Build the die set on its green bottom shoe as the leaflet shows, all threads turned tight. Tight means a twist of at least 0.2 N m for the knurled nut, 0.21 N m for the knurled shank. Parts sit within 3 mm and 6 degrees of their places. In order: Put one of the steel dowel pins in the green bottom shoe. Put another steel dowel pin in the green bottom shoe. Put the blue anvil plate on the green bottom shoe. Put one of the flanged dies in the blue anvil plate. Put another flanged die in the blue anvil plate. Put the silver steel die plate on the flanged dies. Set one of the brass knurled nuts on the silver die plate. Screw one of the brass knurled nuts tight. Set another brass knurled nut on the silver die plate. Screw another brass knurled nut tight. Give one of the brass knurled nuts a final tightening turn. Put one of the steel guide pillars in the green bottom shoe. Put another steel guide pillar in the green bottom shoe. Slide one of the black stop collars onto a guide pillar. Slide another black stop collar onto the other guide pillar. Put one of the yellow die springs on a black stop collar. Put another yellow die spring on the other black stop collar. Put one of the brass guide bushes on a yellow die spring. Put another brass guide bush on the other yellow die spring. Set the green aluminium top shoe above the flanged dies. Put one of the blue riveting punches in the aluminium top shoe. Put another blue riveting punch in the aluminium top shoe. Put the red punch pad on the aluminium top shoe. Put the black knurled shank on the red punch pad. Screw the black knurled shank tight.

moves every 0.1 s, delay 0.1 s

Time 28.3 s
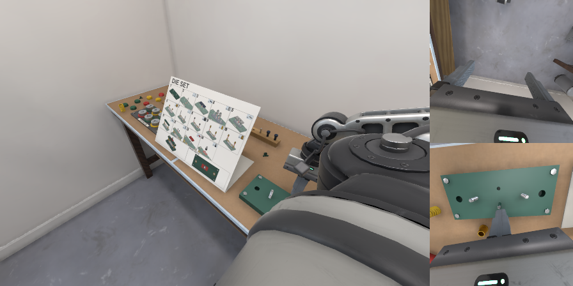C539 R559605318490599487421500561000e609519278 L394534266500600500431500428110e398490195 E454540

R516493563502531498500e497512527
R513494567502532497500e495511534
R508496568502532497500e489510543
R503498569502532497500e485510546
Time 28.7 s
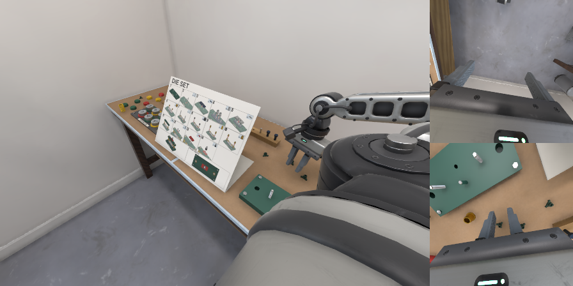C539 R565602343490599494455500589026e608523289 L394533266500600500431500428110e398490195 E454540

R498500568501532496500e480513549
R494501569501532496500
R489504568501532496500
R485507565500532496500
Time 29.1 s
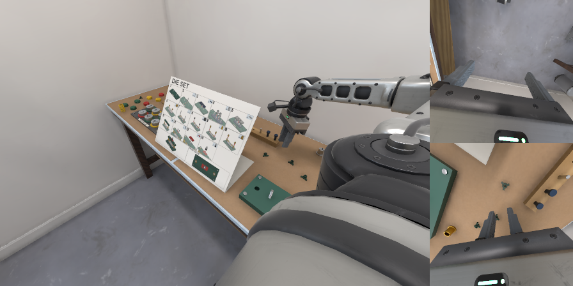C539 R565601373493600500501501600026e599528310 L394534266500600500431500428110e398490195 E454540

R480509561500531496500
R478509555500530496500
R482508539500524497500
R488505523500517498500
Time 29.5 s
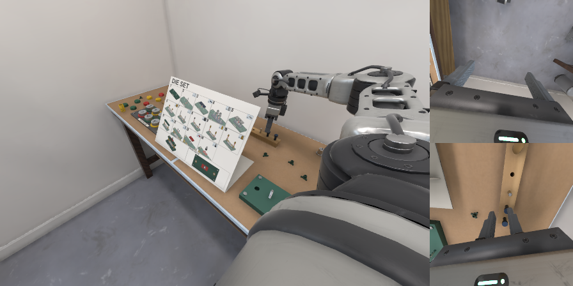C539 R557604399498600500546501589026e579535331 L394534266500600500431500428110e398490195 E454540

R495503510500509498500
R498501503
hold
hold
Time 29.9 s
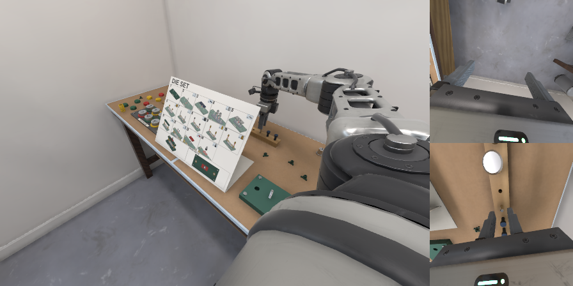C539 R554606405500600500560500580026e571538336 L394534266500600500431500428110e398490195 E454540

R501506501
R501513501
R500519500
R500521500
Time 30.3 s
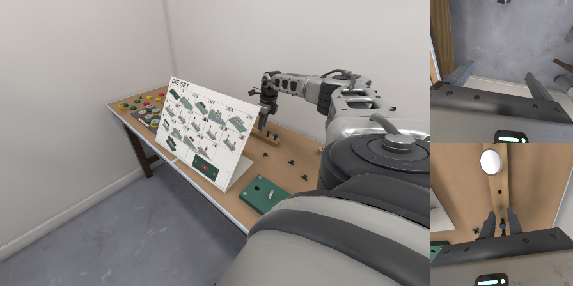C539 R554608405500600500560500580026e570538336 L394534266500600500431500428110e398490195 E454540

R500515500
R500507500
R500503500
hold
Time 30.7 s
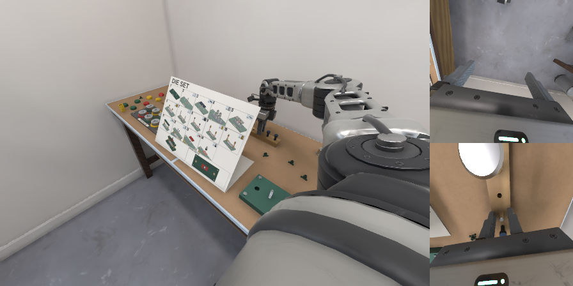C539 R554614405500600500560500580026e569541337 L394534266500600500431500428110e398490195 E454540

hold
R500500500500500500474
hold
hold
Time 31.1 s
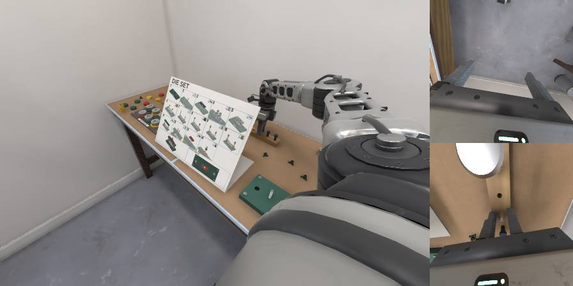C539 R554615405500600500559500580011e568541337 L394534266500600500431500428110e398490195 E454540

hold
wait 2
R500490500
R499479499
R495473494
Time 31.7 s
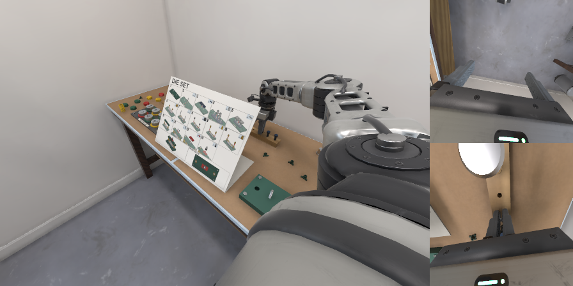C540 R554612405500600500560500580006e570539336 L394534266500600500431500428110e398490195 E454540

R488472488
R478473478
R471476471
R474481472
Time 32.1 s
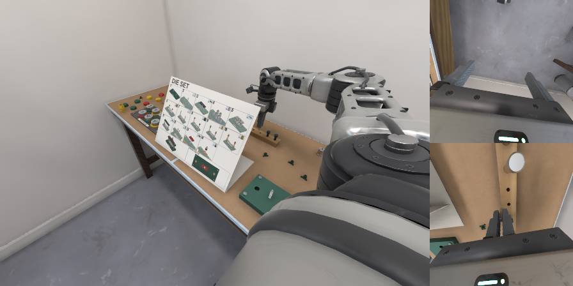C539 R548601400500600500560499580006e576536334 L394534266500600500431500428110e398490195 E454540

R481487479
R490494489
hold
R499500500
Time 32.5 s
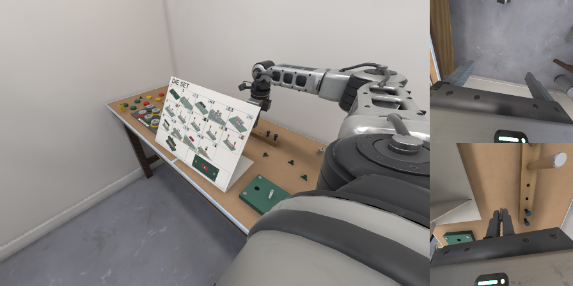C539 R540595391501600500560499580006e580534331 L394534266500600500431500428110e398490195 E454540

hold
hold
hold
B496500497
B483500489
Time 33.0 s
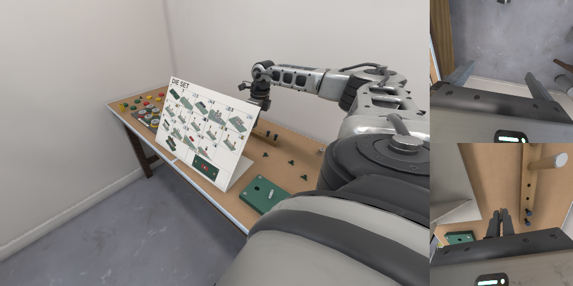C539 R540595391500600500560500580006e579534331 L394534266500600500431500428110e398490195 E454540

B467501478
R504499498501501501500 B455501470
B452501468
L500500501 B458501472
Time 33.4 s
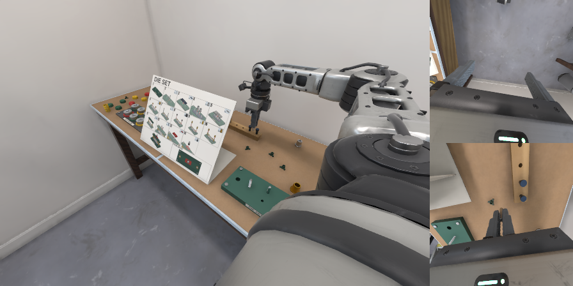C539 R540595391500600501560500580006e576534334 L394534266500600500431500428110e396490195 E454540

L499501501 B471501480
R497500501 B487500493
B489500507
B477500519
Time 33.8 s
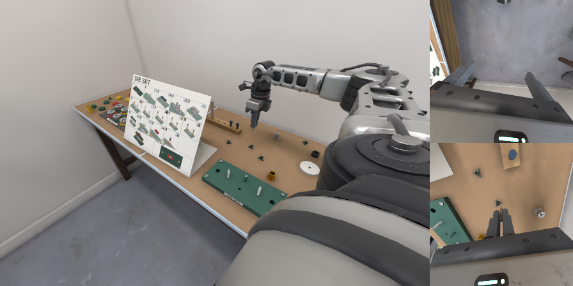C539 R540595391500600501560500580006e580534331 L394534266500600500431500428110e397490195 E454540

B461499528
R502498498 L503497495 B453499533
R500500500 B455499531
B466499523
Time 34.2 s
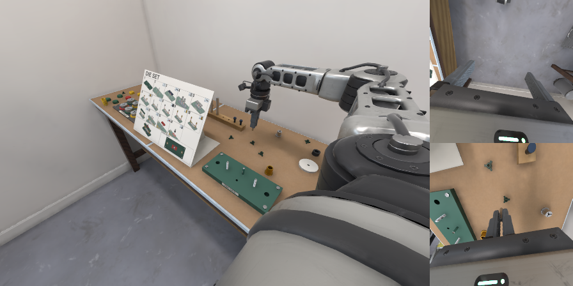C539 R539595391500600501560500580006e579534332 L393533266500600500431500428110e395490198 E454540

B483499511
R501501501 L499501503 B491500502
B485500499
B469500500
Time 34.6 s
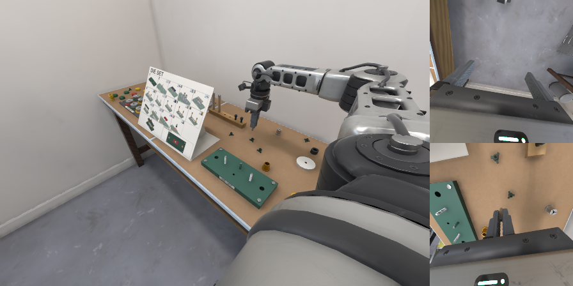C540 R540596391500600500560500580006e580534331 L394534266500600500431500428110e398490194 E454540

B455500501
B445500501
B441500501
B440500500
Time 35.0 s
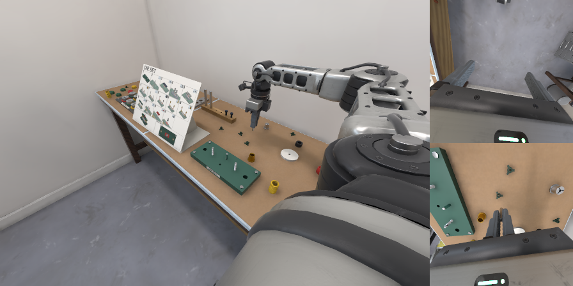C540 R540595391500600500560500580006e578534333 L393534266500600500430500428110e396490197 E454540

B444500500
L500500500 B452500501
B463500501
B477500500
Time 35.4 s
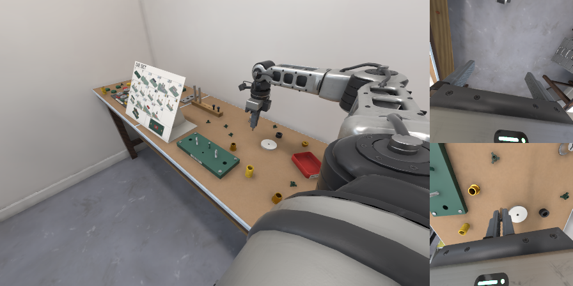C539 R540595391500600501560500580006e578534332 L393534266500600500431500428110e396490197 E454540

hold
hold
hold
hold
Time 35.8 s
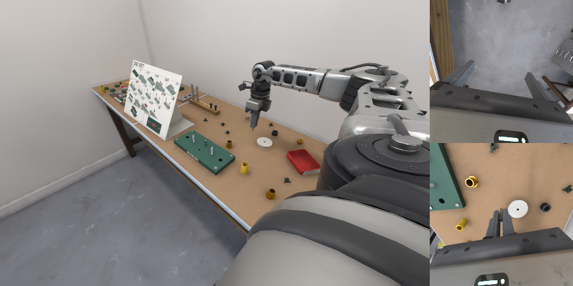C540 R540596391500600500560500580006e580534330 L394534266500600500431500428110e398490194 E454540

hold
hold
R499500500500501500500
R493499498500507500500
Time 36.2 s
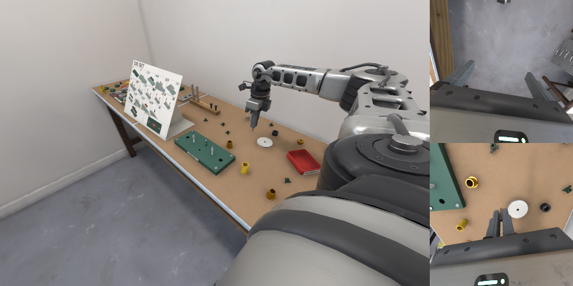C539 R540595391500600500560500580006e580534331 L394534266500600500431500428110e398490195 E454540

R483499495500516500500
R465499491500526500500
R450498488500533500500
R440498485500538500500
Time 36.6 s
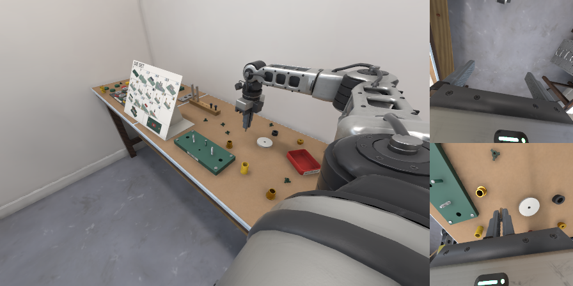C539 R529595388500600500580500559006e577535332 L393534266500600500431500428110e398490195 E454540

R435500483500540500500
R434503483500541500500
R435507484500541500500
R442515485500539500500e459507512
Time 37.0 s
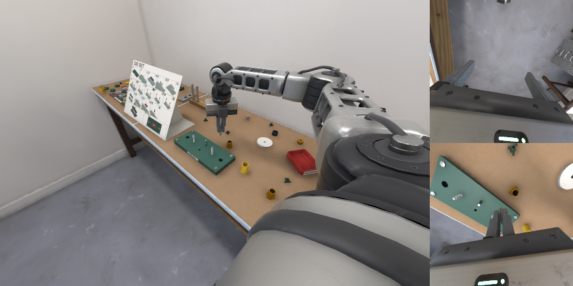C539 R501596381501600500600499505006e563538340 L394534266500600500431500428110e398490195 E454540

R451522487500534501500
R469524492500525501500
R485523496500515500500
R495514499500507500500
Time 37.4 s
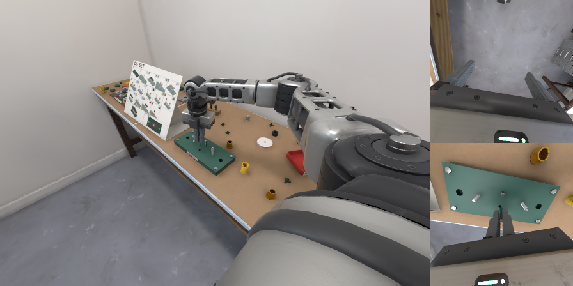C539 R484605376501600500592499462006e548542343 L394534266500600500431500428110e398490195 E454540

R499505500
hold
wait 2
R500503500
R500506499
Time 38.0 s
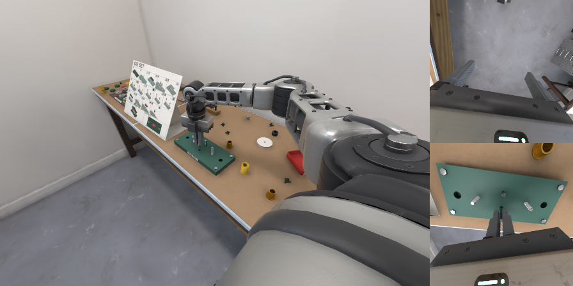C539 R483607376500600500591499459006e546543343 L393534266500600500431500428110e398490195 E454540

R500507499
R500507500
R500508500
R500508500
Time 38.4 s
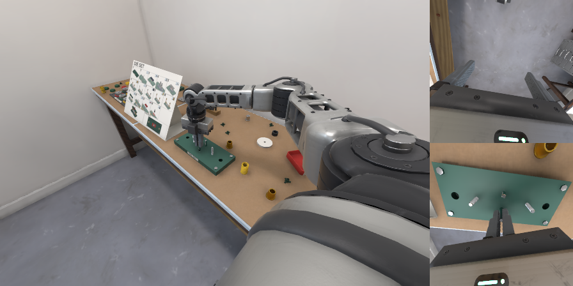C539 R483610376500600500591499459006e546544343 L393534266500600500431500428110e398490195 E454540

R501506500
hold
hold
hold
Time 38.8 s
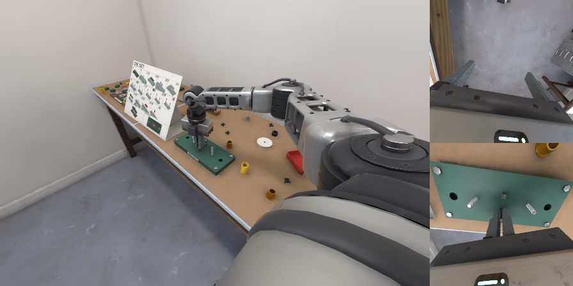C539 R483611376500600500591500459006e546545343 L394534266500600500431500428110e398490195 E454540

R502506500
R503508500
R503510500
R504513500
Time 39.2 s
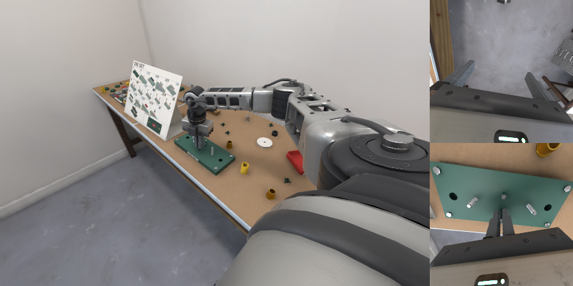C539 R483612376500600500591500459006e546545344 L393534266500600500431500428110e398490195 E454540

R503515500
R503515500
R503516500
R504517500
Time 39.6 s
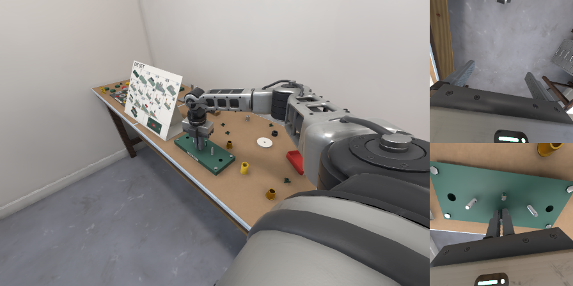C539 R483613376499600500591501459006e546546344 L393534266500600500431500428110e398490195 E454540

R504517500
R504516500
R503515500
R503514500
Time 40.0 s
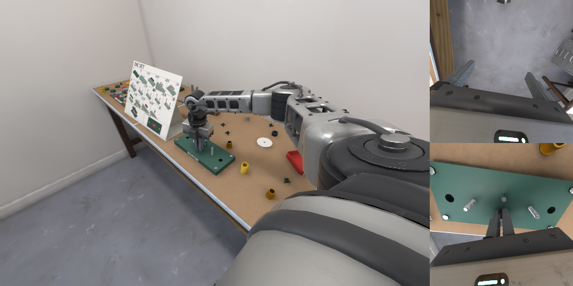C539 R483615377499600500591501459006e546546344 L393534266500600500431500428110e398490196 E454540

R502508500
R501503500500500499510
R501501500
hold
hold
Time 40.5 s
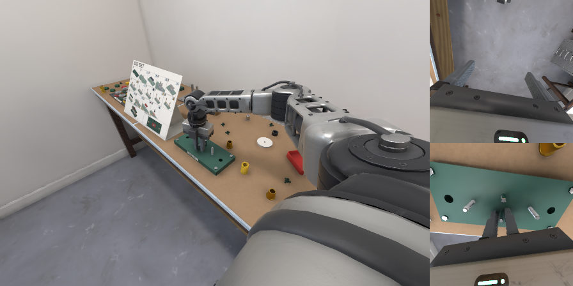C540 R483615376500600500591500459016e546546343 L393534266500600500431500428110e398490195 E454540

R499498500
R499493501
R500487500
R501482500
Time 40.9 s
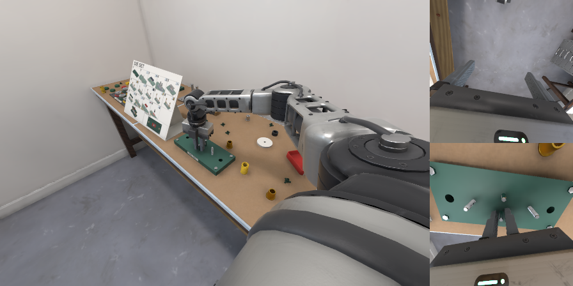C539 R483613376500600500591500459016e546545343 L394534266500600500431500428110e398490195 E454540

R500480500
R499486500
R500495500
hold
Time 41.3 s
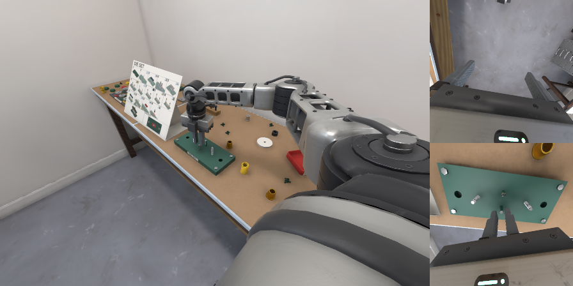C539 R483606376500600500591500459016e547543343 L394534266500600500431500428110e398490195 E454540

hold
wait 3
R499501500
hold
hold
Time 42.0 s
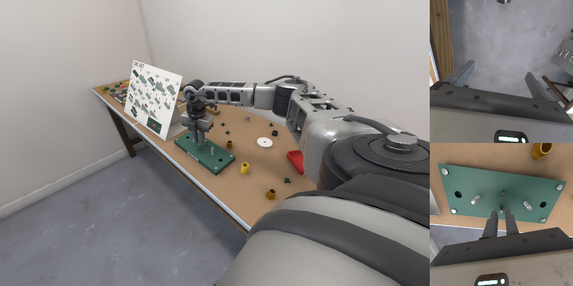C539 R483607376500600500591500459016e547543343 L394534266500600500431500428110e398490195 E454540

hold
R511494500500496500500
R524487499500492500500
R540482498500488500500
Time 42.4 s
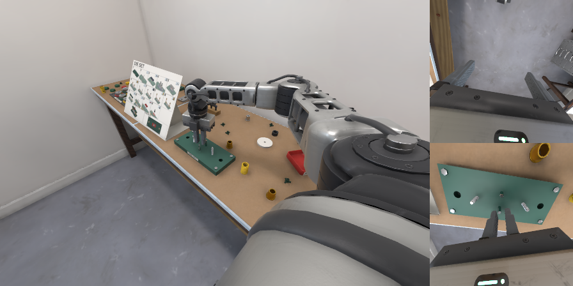C539 R488604376500600500593500464016e552542343 L394534266500600500431500428110e398490195 E454540

R553481498500486500540
R562483498500486500540
R566485497500486500540
R567488496499485499500
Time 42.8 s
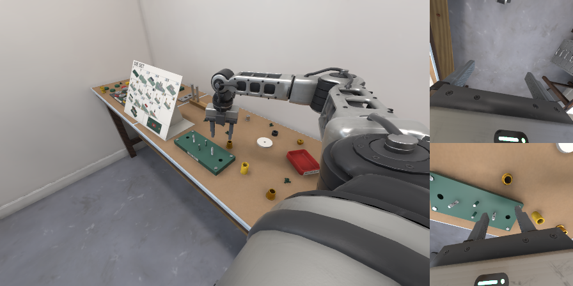C539 R509597375500600501598500481071e567538338 L393534266500600500431500428110e398490195 E454540

R567490496499486499500
R568493497500486500500
R568495497500486500500e537489466
R568497497499486500500e531491465
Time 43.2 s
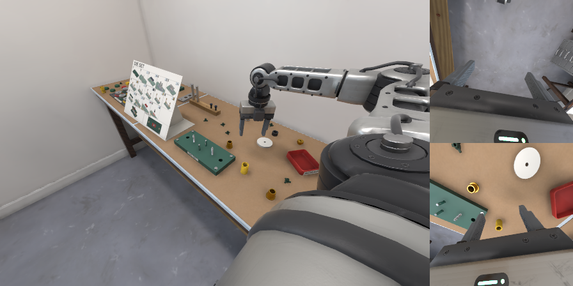C539 R539593374500600501600500503074e588532324 L393534266500600500431500428110e398490195 E454540

R567500497499486500500e525492468
R568502497500486499500e521491469
R568503497500486499500e517493472
R568506497500486500500e514496474
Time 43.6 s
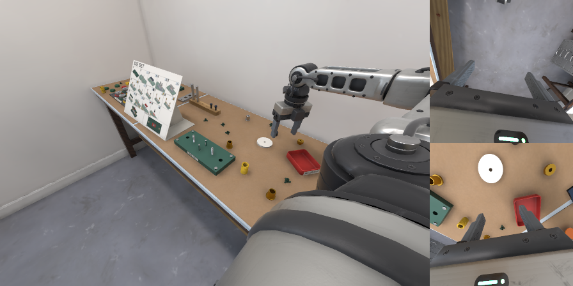C539 R568593372500600500597500523074e599528310 L394534266500600500431500428110e398490195 E454540

R567508497500486500500e510497480
R567510497500486500500e507500485
R567512497500486499500e504502492
R566515498500486500500e501505497
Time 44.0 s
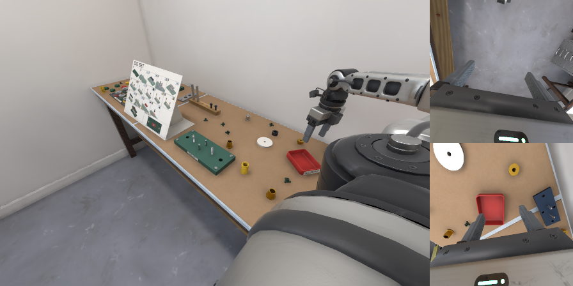C539 R597597371499600500591501542074e604526301 L393534266500600500431500428110e398490195 E454540

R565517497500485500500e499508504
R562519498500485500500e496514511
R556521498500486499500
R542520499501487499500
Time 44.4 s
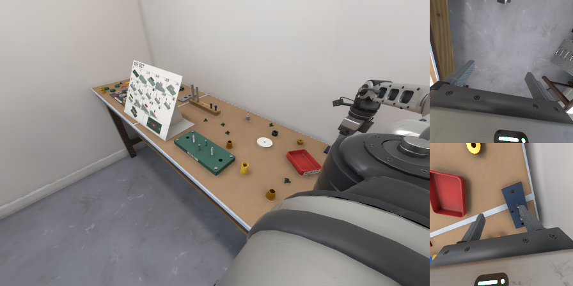C539 R625605370499600500580501560074e603531303 L394534266500600500431500428110e398490195 E454540

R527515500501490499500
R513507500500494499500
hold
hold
